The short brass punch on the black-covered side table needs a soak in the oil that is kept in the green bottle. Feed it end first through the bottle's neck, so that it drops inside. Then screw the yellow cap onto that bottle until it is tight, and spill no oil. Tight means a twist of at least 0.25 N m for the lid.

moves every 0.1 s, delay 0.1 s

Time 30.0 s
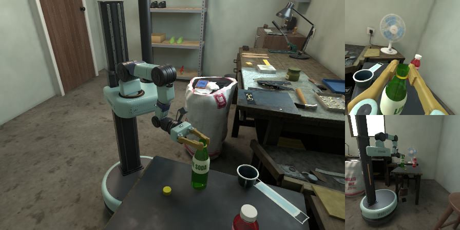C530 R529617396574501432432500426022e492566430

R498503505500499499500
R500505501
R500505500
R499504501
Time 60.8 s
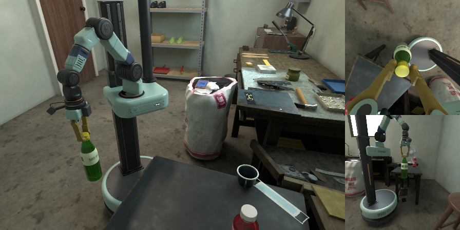C530 R415623409501600500502500600030e436528441

R496551501
R499554500
R500555500
R500556500
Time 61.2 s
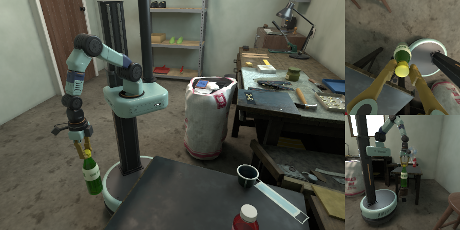C530 R413643410501600500503500600030e428540431

R500556499
R500556499
R500556499
R501555500
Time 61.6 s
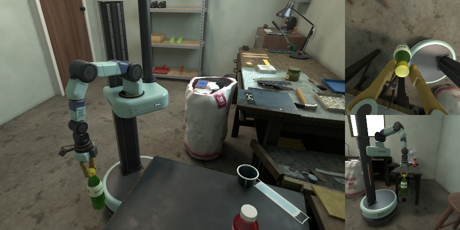C530 R413671410501600501503499600030e422560423

R501553500
R501546500
R502537501
R502525502
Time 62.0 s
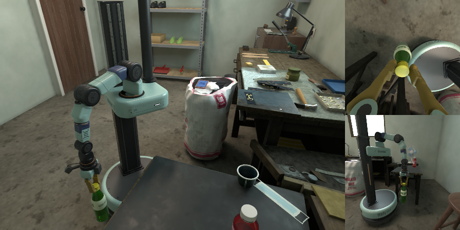C530 R413693410501600500503500600030e421583422

R501515501
R500507500
hold
hold
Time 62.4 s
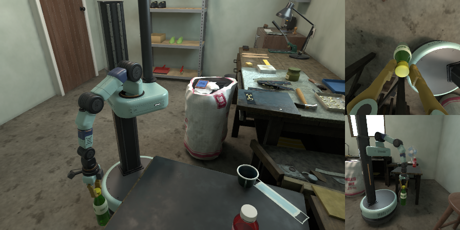C530 R414699411500600500503500600030e423592424

hold
hold
hold
hold
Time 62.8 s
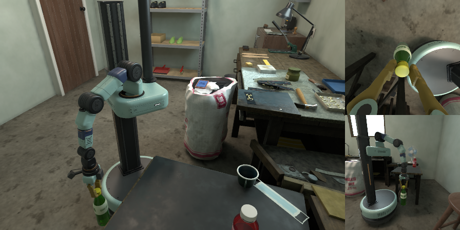C530 R414699411500600500502500600030e423592424

hold
hold
hold
hold
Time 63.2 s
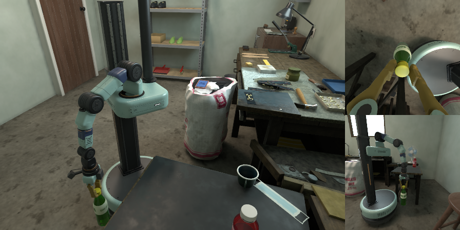C530 R414699411500600500502500600030e423592424

hold
hold
hold
hold
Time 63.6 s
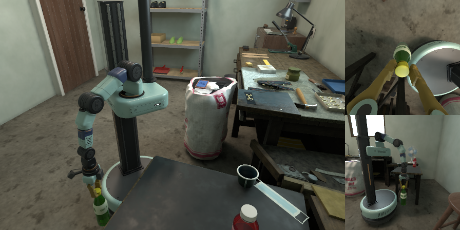C530 R414699411500600500502500600030e423592424

hold
hold
hold
hold
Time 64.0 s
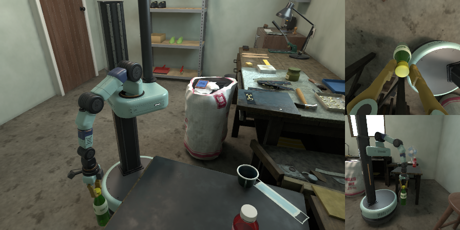C530 R414699411500600500502500600030e423592424

hold
hold
hold
hold
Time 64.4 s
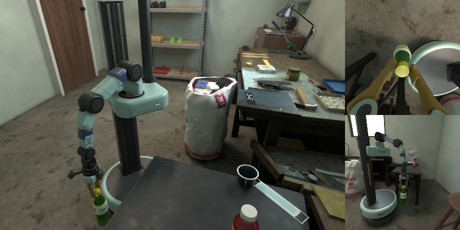C530 R414699411500600500502500600030e423592424

hold
hold
hold
hold
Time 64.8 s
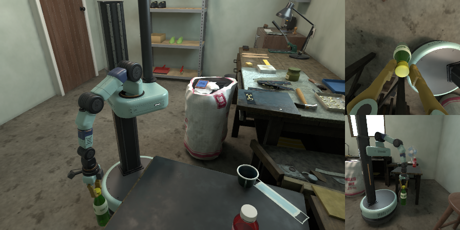C530 R414699411500600500502500600030e423592424

hold
hold
hold
hold
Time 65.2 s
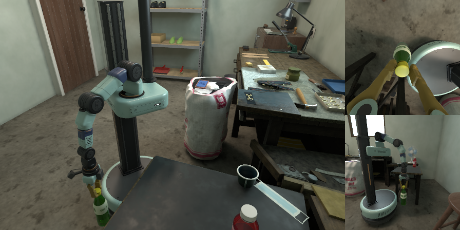C530 R414699411500600500502500600030e423592424

hold
hold
hold
hold
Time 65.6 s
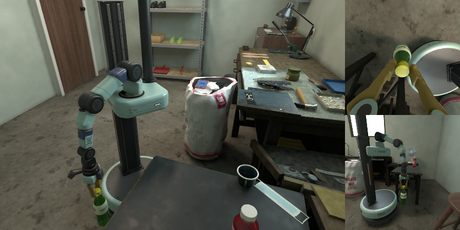C530 R414699411500600500502500600030e423592424

R500500500
R500504500e500504499
R500510500e500510499
R500516500e500516499
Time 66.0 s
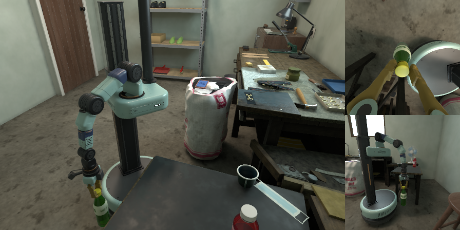C530 R414700411500600500502500600030e423593424

R500521500e501521500
R500526500e502526501
R500525500e501525501
R500521500e500521499
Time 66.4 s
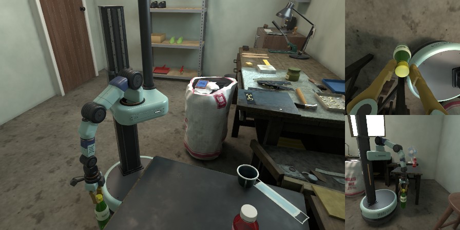C530 R414710411500600500502500600030e423603425

R500520500e500520499
R500520500e500521500
R500518500e500519500
R500516500e500517499
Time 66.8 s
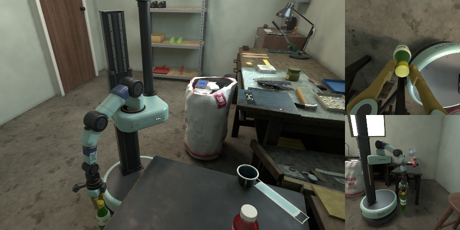C530 R414721411500600500502500600030e423612425

R500516500e500516499
R500517499e500517499
R499517500e500517499
R499517500e499517499
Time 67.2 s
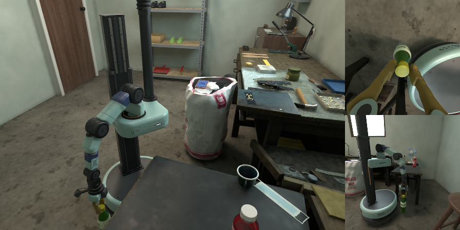C530 R414728411500600500502500600030e423620425

R500519500e500519499
R500520500e501520499
R500517500e500517499
R500512500e499511497
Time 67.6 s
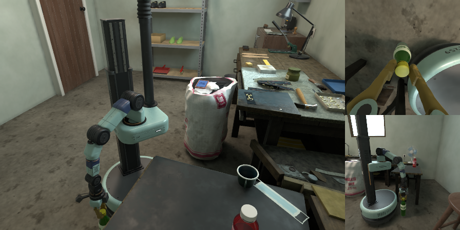C530 R414737411500600500502500600030e423629425

R500506499e499506497
hold
hold
hold
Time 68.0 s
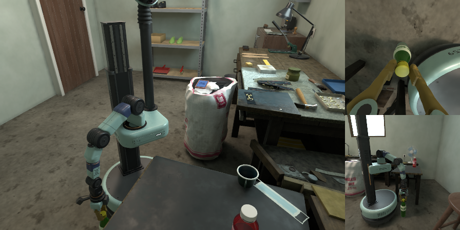C530 R414740411500600500502500600030e423632424

R500499501
hold
R500500500
R500502499
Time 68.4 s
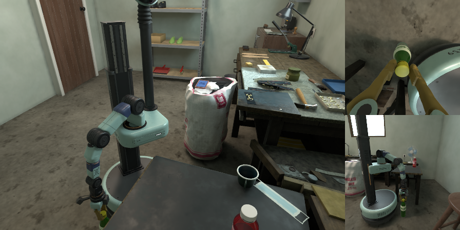C530 R414740411500600500503500600030e423632424

R500505500
R500507500
R500507500
R500506500
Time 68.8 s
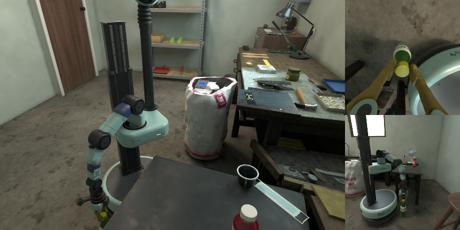C530 R414742411500600500502500600030e423635425

R500503500
hold
hold
hold
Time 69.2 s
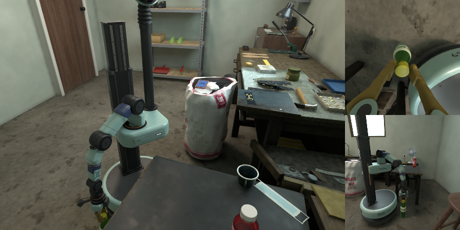C530 R414743411500600500502500600030e424637426

R500500500500500500510
R500500500500500500508
hold
hold
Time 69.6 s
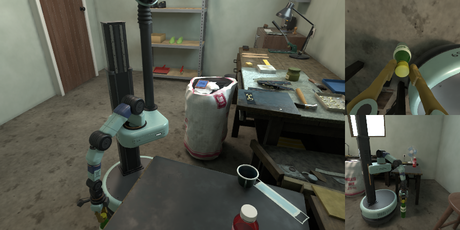C530 R414743411500600500502500600030e424637426

hold
hold
R500499500
R501495500
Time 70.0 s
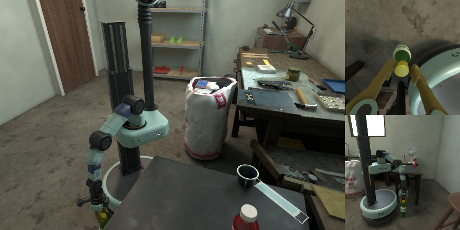C530 R414743411500600500502500600038e424637426

R501491501
R501490500
R501491500
hold
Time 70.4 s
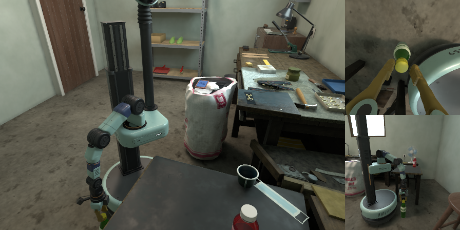C530 R414740411500600500502500600038e423633424

hold
R500500500
R500500500500500500488
hold
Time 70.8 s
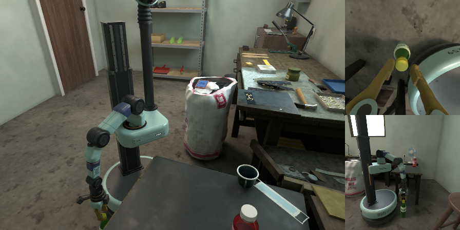C530 R414739411500600500502500600038e423631424

hold
hold
hold
hold
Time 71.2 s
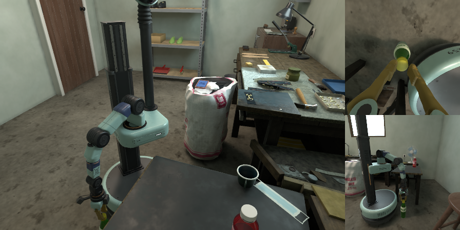C530 R414739411500600500502500600026e423631424

hold
hold
R500501499
R499502499
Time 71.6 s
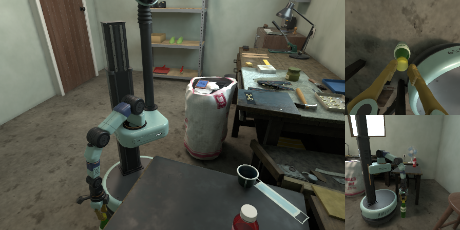C530 R414739411500600500502500600026e423631424

R499503499
R500504500
R501504501
R501505502501500500493
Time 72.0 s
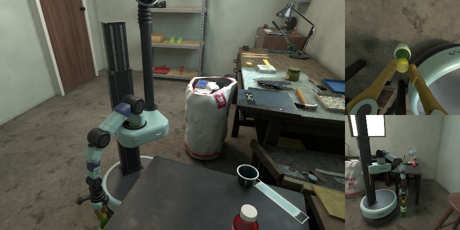C530 R414740410500600499502501600026e423633424

R502506502
R502507502
R502507503501500500490
R502508503501500500496
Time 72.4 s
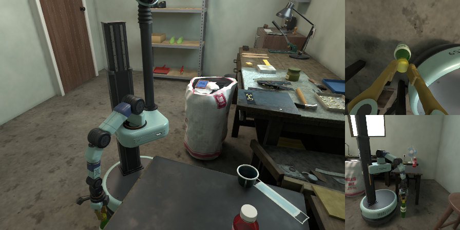C530 R414740410500600500502500600019e423633424

R502509503
R502510503
hold
hold
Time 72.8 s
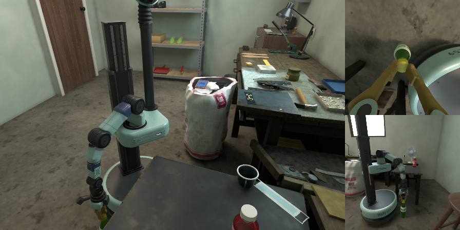C530 R414740410499600500502500600018e423633424

hold
R503511503
R503512504
R503512504501501499500
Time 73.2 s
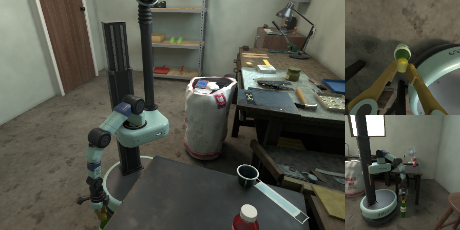C530 R414740410499600500502500600018e423633424

R503513504501503499500
R503513504501505499500
R500501500500500500500
hold
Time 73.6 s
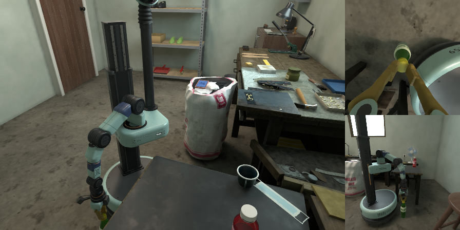C530 R414740411499600500506501600018e423633424

hold
hold
R500502500
hold
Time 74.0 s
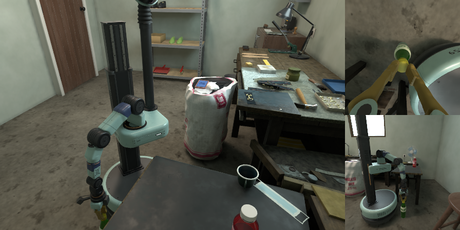C530 R414740410499600499504501600019e423632424

R501503501
R501505501
R501506501
R501508502
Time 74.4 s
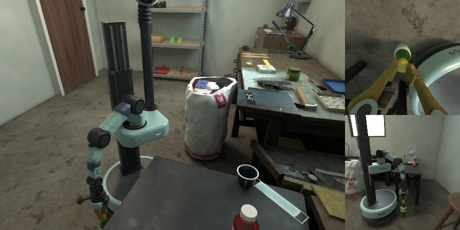C530 R414740410499600499504501600019e423632424

R502508502501501500500
R502509502501502499500
R501509502500504499500
R501509502500507500500
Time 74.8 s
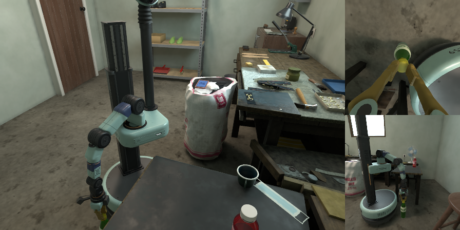C530 R414740410499600500506501600019e423633424

R502509502501509500500
R502509502501509500500
R501509502500509500500
R501509502500509499500
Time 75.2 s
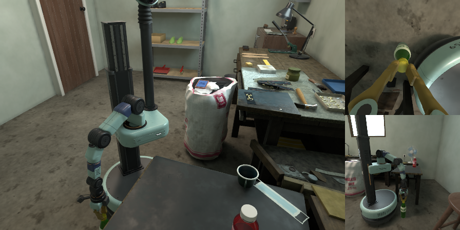C530 R414740410499600500517500599019e424633424

R502509502500509499500
R502509502501509500500
R501506502501509500500
R501506502500509500500
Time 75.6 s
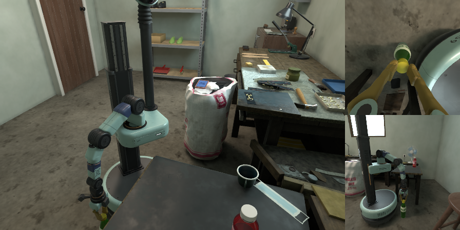C530 R414741410499600500529500596025e424633424

R501506502500509500500
R501506501501509500500
R501506501501506500500
R501506501500503500500
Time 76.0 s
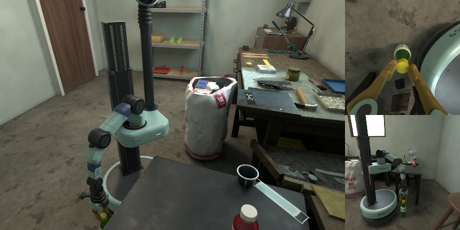C530 R414740410499600500540500592028e424633424

hold
hold
R501507502500502499500
R501508502500504499500
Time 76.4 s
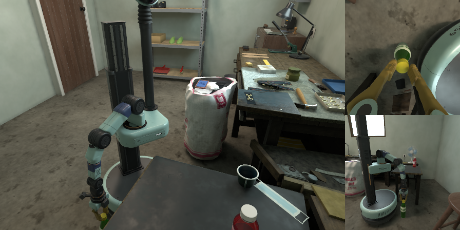C530 R414740410499600500540501591028e424633424

R501509502501506500500
R501509502501507500500
R502509502501508500500
R502509502500509500500
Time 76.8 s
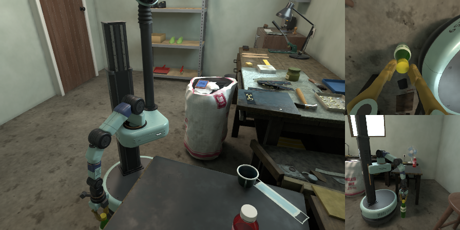C530 R414741410499600500547501588029e424634424

R501509502500509499500
R501509502501509499500
R501509502501509500500
R501509503501509500500
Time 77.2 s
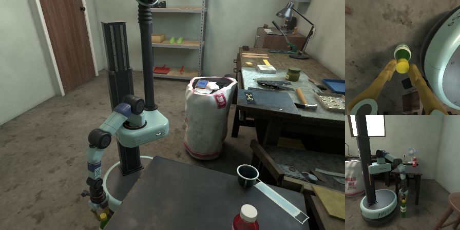C530 R414741410499600500557501582029e424634424

hold
R502508503
hold
hold
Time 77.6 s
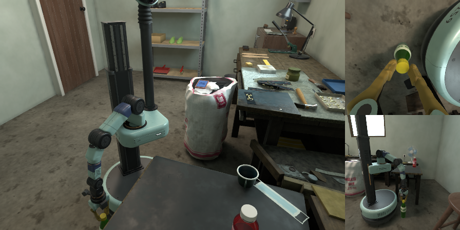C530 R414741410499600500561501579029e424634424

R502509503501502499500
R502509503501503499500
R502509503501506500500
R502509503501508500500
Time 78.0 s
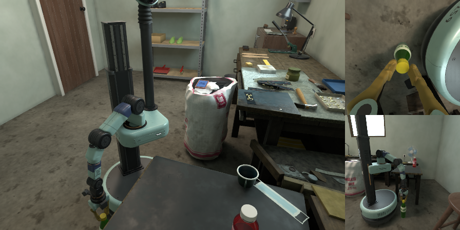C530 R414741410499600500563501578029e424634424

R502509503501508499500
R502509502501508499500
R502509502501508499500
R501509502501508500500
